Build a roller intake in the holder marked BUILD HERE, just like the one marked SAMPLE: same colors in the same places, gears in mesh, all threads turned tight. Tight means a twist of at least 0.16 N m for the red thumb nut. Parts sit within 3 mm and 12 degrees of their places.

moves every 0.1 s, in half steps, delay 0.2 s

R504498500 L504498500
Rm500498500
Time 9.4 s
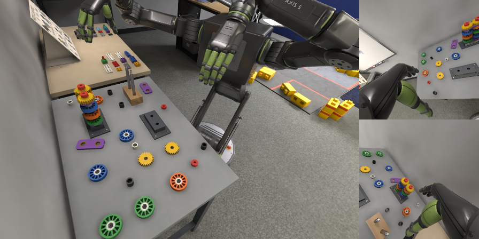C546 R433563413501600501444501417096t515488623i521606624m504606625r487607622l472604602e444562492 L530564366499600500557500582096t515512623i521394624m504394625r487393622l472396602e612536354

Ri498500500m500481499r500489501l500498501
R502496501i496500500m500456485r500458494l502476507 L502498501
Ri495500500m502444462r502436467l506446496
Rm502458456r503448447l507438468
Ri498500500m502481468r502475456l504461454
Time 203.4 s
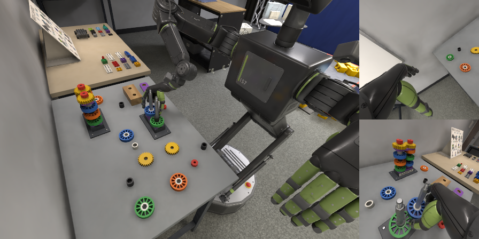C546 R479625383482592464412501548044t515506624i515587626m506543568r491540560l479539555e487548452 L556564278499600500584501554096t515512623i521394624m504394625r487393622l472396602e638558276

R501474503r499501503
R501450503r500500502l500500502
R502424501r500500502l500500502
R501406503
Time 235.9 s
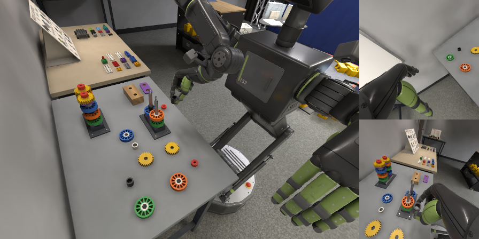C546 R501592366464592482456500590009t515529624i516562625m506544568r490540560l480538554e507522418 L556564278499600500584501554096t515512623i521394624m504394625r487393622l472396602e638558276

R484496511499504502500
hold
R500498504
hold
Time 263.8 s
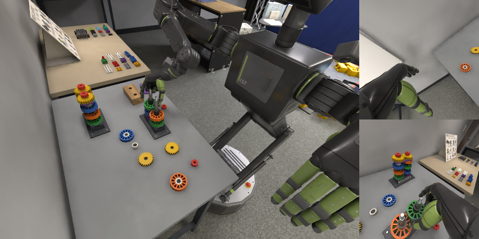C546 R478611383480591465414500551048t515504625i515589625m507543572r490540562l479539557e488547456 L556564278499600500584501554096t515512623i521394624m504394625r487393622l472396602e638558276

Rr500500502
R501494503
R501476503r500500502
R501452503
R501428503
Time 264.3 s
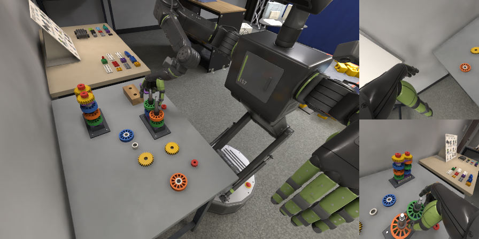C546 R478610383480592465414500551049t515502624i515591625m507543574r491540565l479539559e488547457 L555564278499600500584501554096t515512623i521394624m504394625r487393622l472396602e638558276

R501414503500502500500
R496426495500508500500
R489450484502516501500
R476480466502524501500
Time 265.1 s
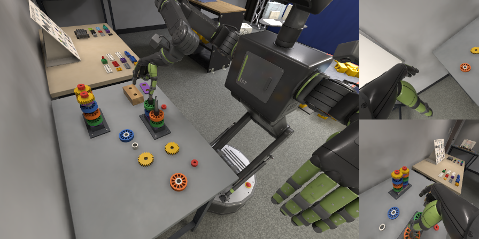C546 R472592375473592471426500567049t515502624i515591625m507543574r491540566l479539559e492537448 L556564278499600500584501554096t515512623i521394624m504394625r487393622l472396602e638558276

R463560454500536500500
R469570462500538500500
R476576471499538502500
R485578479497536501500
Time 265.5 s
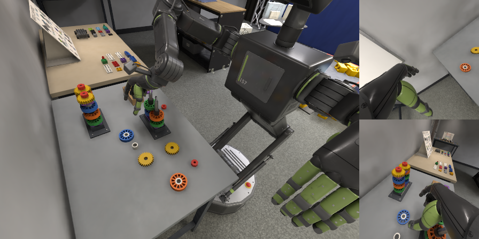C546 R463605363466592480448499585049t515502624i515591625m507543574r491540566l479539559e492540427 L556564278499600500584501554096t515512623i521394624m504394625r487393622l472396602e638558276

R490576487497532501500
R494564494499524502500
R498550499500516500500
R500532500500508500500
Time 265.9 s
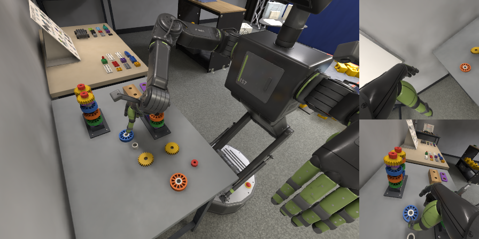C546 R459622359461592489472500596049t515502624i515591625m507543574r491540566l479539559e492554412 L556564278499600500584501554096t515512623i521394624m504394625r487393622l472396602e638558276

R501518503
R501506503
hold
hold
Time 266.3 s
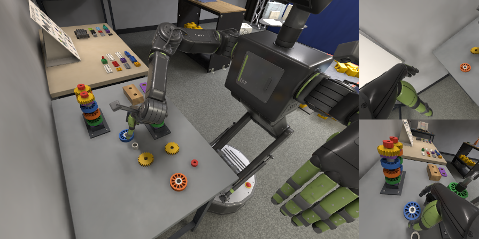C546 R459629359461591491477499597049t515502624i515591625m507543574r491540566l479539559e493560408 L556564278499600500584501554096t515512623i521394624m504394625r487393622l472396602e638558276

R493518500498500499500
R485536498
R487542499
R493536500
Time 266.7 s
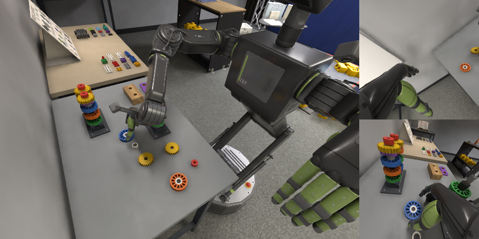C546 R458632358461592491477500597049t515502624i515591625m507543574r491540566l479539559e493561408 L556564278499600500584501554096t515512623i521394624m504394625r487393622l472396602e638558276

R499520502
hold
hold
R501498503
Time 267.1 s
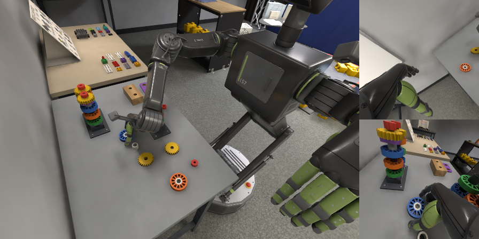C546 R456638358461592491477500597049t515502624i515591625m507543574r491540566l479539559e493566406 L556564278499600500584501554096t515512623i521394624m504394625r487393622l472396602e638558276

Rt500505500i500495500
hold
Ri500495500
Rt500504500i500495500
Rt500504500i500495500
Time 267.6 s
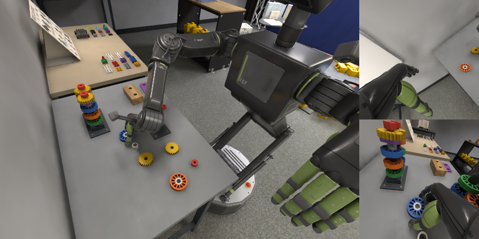C546 R456639358461592491477500597044t515506625i515587625m507543574r491540566l479539559e493566406 L556564278499600500584501554096t515512623i521394624m504394625r487393622l472396602e638558276

Rt500504500i500495500
Rt500504500i500495500
Ri499500500
Ri500497500
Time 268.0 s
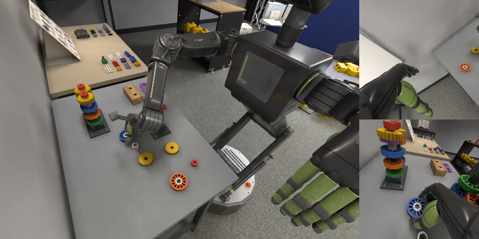C546 R456639358461592490477500597037t515510624i515581625m507543574r491540566l479539559e493566406 L556564278499600500584501554096t515512623i521394624m504394625r487393622l472396602e638558276

Rt501507500i501492500m500500497r500500498l500501498
Ri501490499r500500497l501500497
Rt500509499i501490499m500500497
Rm500500497r500500497l501500497
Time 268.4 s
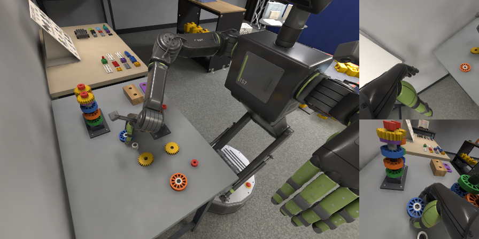C546 R456638358461592491477500597036t515511625i515580626m507543573r491540565l479539558e493566406 L556564278499600500584501554096t515512623i521394624m504394625r487393622l472396602e638558276

Rt500510499m500500497r500500497
Rm500500497l500500498
Rm500500497r499500498l501499499
hold
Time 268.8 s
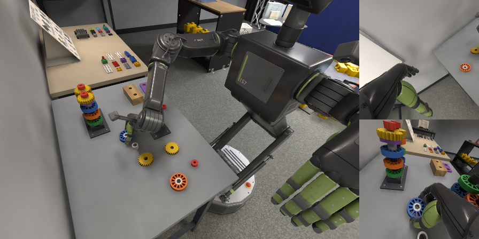C546 R456639358461592490477500597035t515511624i515579625m507543568r491539561l479539555e493566406 L556564278499600500584501554096t515512623i521394624m504394625r487393622l472396602e638558276

Rm500500499
hold
Rr500501499
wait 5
R501476503
R502452504
R506428506500502500500
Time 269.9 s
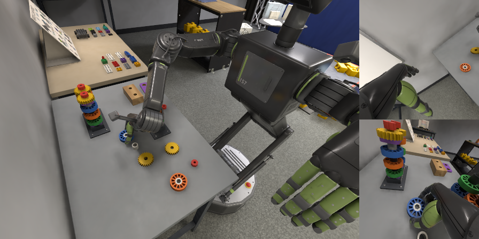C546 R456638358461592491477500597035t515511624i515579625m507543566r490540560l480538554e493566406 L556564278499600500584501554096t515512623i521394624m504394625r487393622l472396602e638558276

R509412508500504500500
R516404512500506500500
R523402516500506500500
R530404521500504500500e509440520
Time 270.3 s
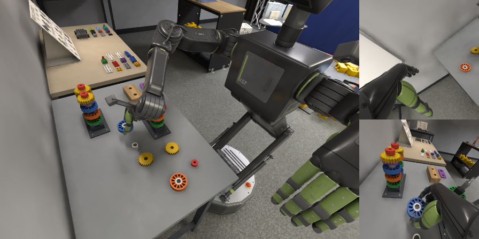C546 R458622359461591491479500598035t515511624i515579625m507543566r490540560l480538554e493558408 L556564278499600500584501554096t515512623i521394624m504394625r487393622l472396602e638558276

R538408526500504500500e518426520
R548414532500506500500e527418521
R557422537500506500500e529424525
R565434543501506498500e532430529
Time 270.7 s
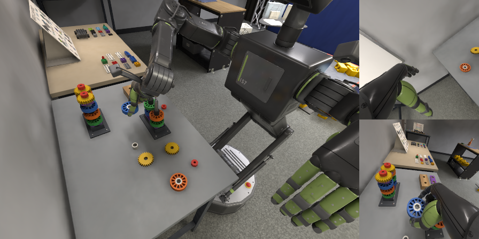C546 R465601363460591492482500598035t515511624i515579625m507543566r490540560l480538554e495543414 L556564278499600500584501554096t515512623i521394624m504394625r487393622l472396602e638558276

R572448547501506498500e533436530
R577472547500506500500e534442525
R575492546500506500500e531452522
R560506539501504498500e519472514
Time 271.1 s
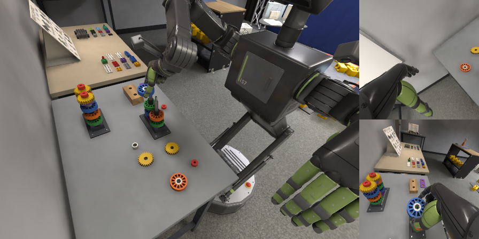C546 R480588372459591494486500599035t515511624i515579625m507543566r490540560l480538554e502527421 L556564278499600500584501554096t515512623i521394624m504394625r487393622l472396602e638558276

R543514529501504498500
R526514518
R514508511
hold
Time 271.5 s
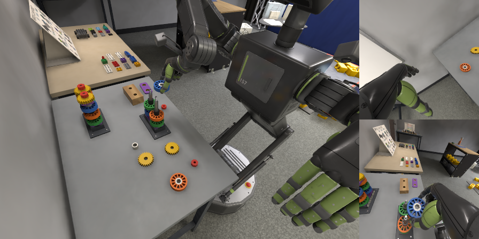C546 R491590379459591495489500599035t515511624i515579625m507543566r490540560l480538554e506520425 L556564278499600500584501554096t515512623i521394624m504394625r487393622l472396602e638558276

R502500504
hold
hold
hold
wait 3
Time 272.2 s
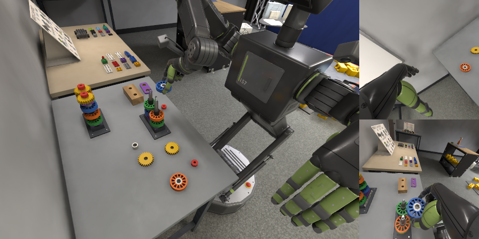C546 R492591380460591496489500599035t515511624i515579625m507543566r490540560l480538554e506520425 L556564278499600500584501554096t515512623i521394624m504394625r487393622l472396602e638558276

R485502486
R472504469498502499500
R470514465
R476522471
R486526484
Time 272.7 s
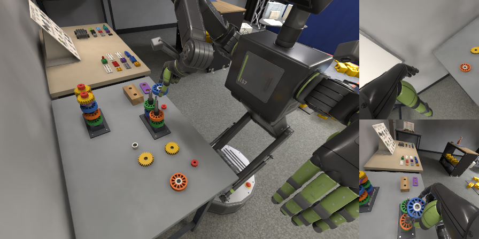C546 R489592375460592496490500600035t515511624i515579625m507543566r490540560l480538554e506522422 L556564278499600500584501554096t515512623i521394624m504394625r487393622l472396602e638558276

R497526498
R501526503
R502530504
R501538503
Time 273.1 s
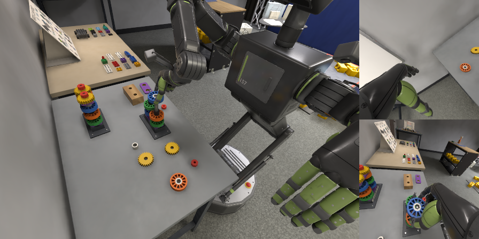C546 R486598372460592496490500600035t515511624i515579625m507543566r490540560l480538554e504526418 L556564278499600500584501554096t515512623i521394624m504394625r487393622l472396602e638558276

R502544501
R502546501e496518483
R501540503
R501522503
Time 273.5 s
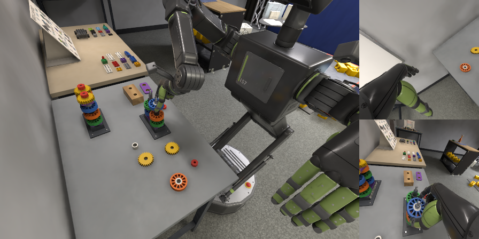C546 R486607372460592495490501600035t515511624i515579625m507543566r490540560l480538554e502530415 L556564278499600500584501554096t515512623i521394624m504394625r487393622l472396602e638558276

hold
R501500503498500499500
R501500503
Rt500507500i500493500l500499500
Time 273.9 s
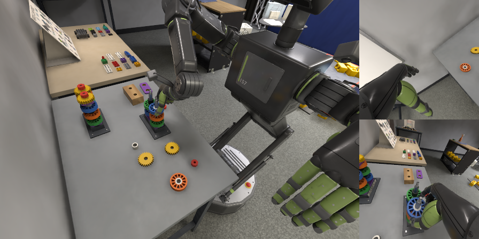C546 R486611372460591495490501600035t515511624i515579625m507543566r490540560l480538554e502532413 L556564278499600500584501554096t515512623i521394624m504394625r487393622l472396602e638558276

Rt500502500i500498500l500500501
R501498503t500499500i500501500l500501500
Rt500497500i500503500l500501500
Rt500495500i500505500
Rt500494500i500507500m500500504r500500502l500500502
Rt500498500i500505500m500500506r500500504
Rm500500506r500500504
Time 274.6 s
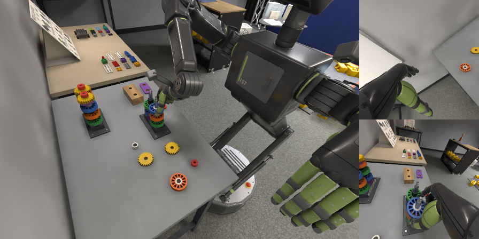C546 R486611372460592495490501600040t515508624i515583626m507543566r490540559l479539554e501532413 L556564278499600500584501554096t515512623i521394624m504394625r487393622l472396602e638558276

R499494502r500501503l500500502
R499476502m500500502r500500502
R501454503r500500502l500500502
R502434504r500500502
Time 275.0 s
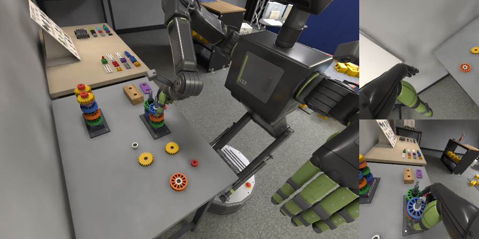C546 R486611372460592495490501600045t515506624i515588626m507543573r490540563l479539556e501532414 L556564278499600500584501554096t515512623i521394624m504394625r487393622l472396602e638558276

R501424503l501500502
R496438495
R489462484
R477492465502496501500
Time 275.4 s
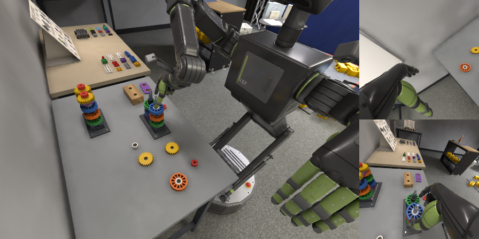C546 R486598372460592495490501600044t515506624i515588626m507543574r490540566l479538559e504526417 L556564278499600500584501554096t515512623i521394624m504394625r487393622l472396602e638558276

R465516446502494501500
R456534433500492500500
R455546428499492502500
R460564435499492502500
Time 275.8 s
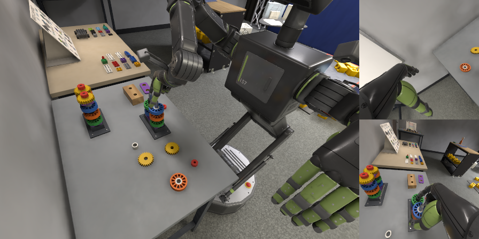C546 R481595364460592495488500599044t515506624i515588626m507543574r490540566l479538560e505529412 L556564278499600500584501554096t515512623i521394624m504394625r487393622l472396602e638558276

R467578447499490502500e485586451
R475588464499490502500e472602469
R485592479499492502500e474598484
R492578490497494501500e482578491
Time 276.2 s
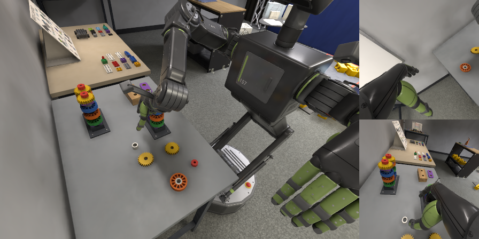C546 R473609349461592493482500598044t515506624i515588626m507543574r490540566l479538560e504544399 L556564278499600500584501554096t515512623i521394624m504394625r487393622l472396602e638558276

R498558496497496501500e489558495
R502536501e495534497
R502518501e499518497
R501506503
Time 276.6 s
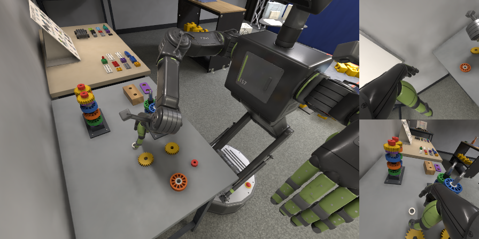C546 R470626345461592491478500597044t515506624i515588626m507543574r490540566l479538560e500561397 L555564278499600500584501554096t515512623i521394624m504394625r487393622l472396602e638558276

R501502503
hold
hold
R493516500502498501500t500506500i500495500e501520498
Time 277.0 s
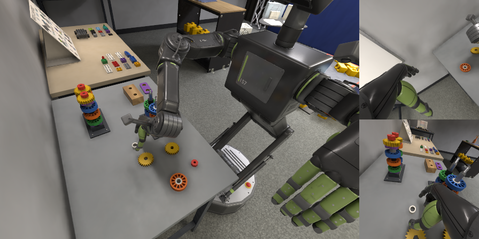C546 R470629345461592490478501597044t515506624i515588626m507543574r490540566l479538560e500563396 L556564278499600500584501554096t515512623i521394624m504394625r487393622l472396602e638558276

R487534499t500512500i500488500e500544493
R488542500e499548497
R494536501t500501500i500498500e499540497
R499520502t500504500i500496500m500500499r500500499l500501499e502526497
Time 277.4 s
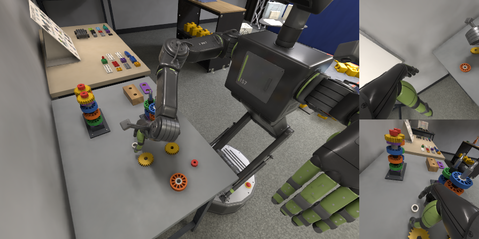C546 R468634345461592491477500597033t515513624i515580626m507543574r490540566l479538560e499568396 L556564278499600500584501554096t515512623i521394624m504394625r487393622l472396602e638558276

R501504503t500502500m500501501r499500500l500501500
R501498503
Rr500500501
Rt500505499i500494499m500500499r500500499l500500499
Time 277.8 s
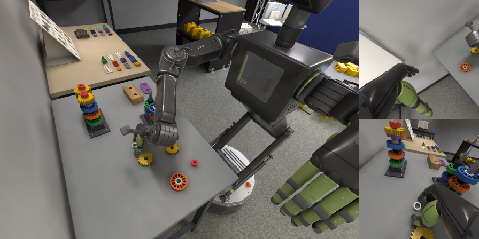C546 R468638345461592491477500597027t515517624i515575626m507543574r490540566l479539559e499573396 L556564278499600500584501554096t515512623i521394624m504394625r487393622l472396602e638558276

Rt500505500i500494500m499500500r501500500l500499500
hold
Rt500503500i500496500r500500501l500500501
Rt500504500i500495500
Ri500495500
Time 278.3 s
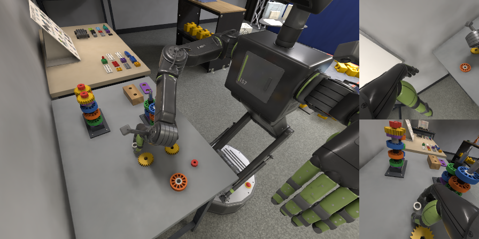C546 R468638345461592491477500597019t515522624i515569626m506544574r490540566l479539559e499573396 L556564278499600500584501554096t515512623i521394624m504394625r487393622l472396602e638558276

Rt500504500i500495500
Rt500504500i500495500
Rt500504500i500494500
Rt499500500i500498499
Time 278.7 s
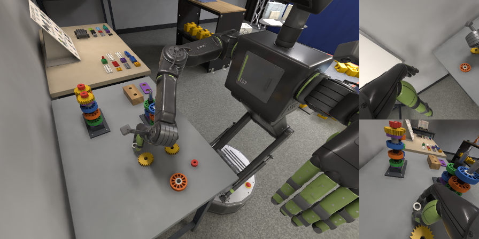C546 R468638345461592491477500597013t515526624i516564626m506544574r490540566l478539560e499573396 L556564278499600500584501554096t515512623i521394624m504394625r487393622l472396602e638558276

Rt500504499i501495498m500500499r500500499l501500499
Rt500507498i501493497m501500497r500500497l501500497
Rt501508498
Rt501508498m500500497r500500497
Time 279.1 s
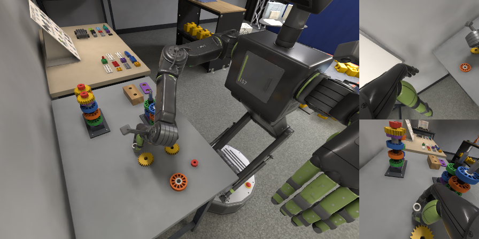C546 R468638345461592491477500597011t515526625i516561625m506544574r490540566l479539560e499573396 L556564278499600500584501554096t515512623i521394624m504394625r487393622l472396602e638558276

Rm500500497r500500497l501500497
Rm500500497
Rm500500497r500500497
Rl501499499
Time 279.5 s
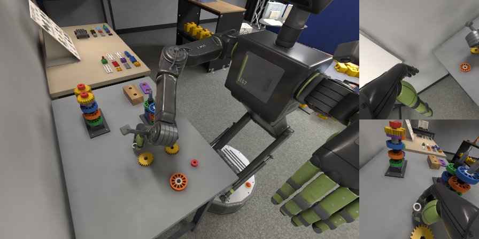C546 R468638345461592491477500597010t515528624i516561625m506544571r490540563l479539556e499573396 L556564278499600500584501554096t515512623i521394624m504394625r487393622l472396602e638558276

Rm500500498
hold
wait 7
R501476503
R502452504500498500500
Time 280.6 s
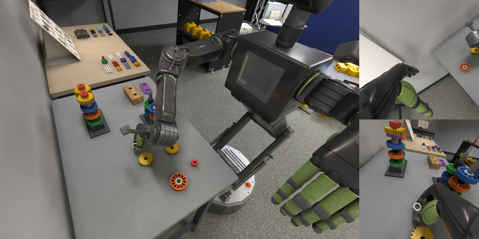C546 R468638345461592491477500597010t515528624i516561625m507544567r490540560l480538554e499573396 L556564278499600500584501554096t515512623i521394624m504394625r487393622l472396602e638558276

R503428507e498448508
R507412511500498500500e500428512
R513400517500496500500e504412517
R520400521500496500500e509408524
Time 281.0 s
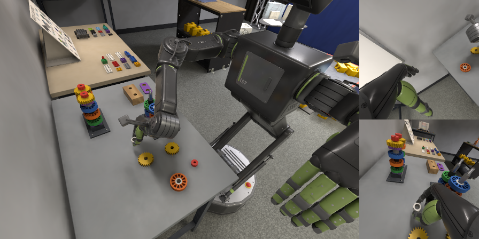C546 R468626345461591490476500597010t515528624i516561625m507544567r490540560l480538554e498567397 L556564278499600500584501554096t515512623i521394624m504394625r487393622l472396602e638558276

R528406531500496500500e510412530
R536412541e516410535
R546422552501496498500e520410543
R555434560e520418548
